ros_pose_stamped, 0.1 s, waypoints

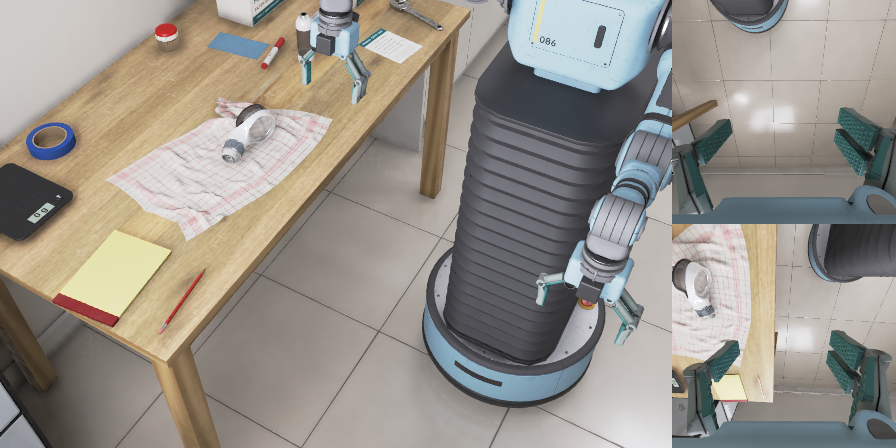R 308 -400 1027, 11 -1 -99, -5 100 -2, 106. L 552 211 961, 0 0 -100, 0 100 0, 120. Camera 1335 249 1946, -57 -36 -74, -51 86 -2
right_pose: {position: {x: 0.3079, y: -0.4001, z: 1.0268}, orientation: {x: -0.027, y: 0.998, z: -0.006, w: 0.054}}
right_gripper: {position: 0.1063}
left_pose: {position: {x: 0.5522, y: 0.2115, z: 0.9610}, orientation: {x: 0.000, y: 1.000, z: 0.000, w: 0.000}}
left_gripper: {position: 0.1200}

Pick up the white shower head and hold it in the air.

right_pose: {position: {x: 0.3591, y: -0.4861, z: 1.0168}, orientation: {x: -0.060, y: 0.988, z: -0.058, w: 0.132}}
right_gripper: {position: 0.0933}
left_pose: {position: {x: 0.5521, y: 0.2116, z: 0.9608}, orientation: {x: 0.000, y: 1.000, z: 0.000, w: 0.000}}
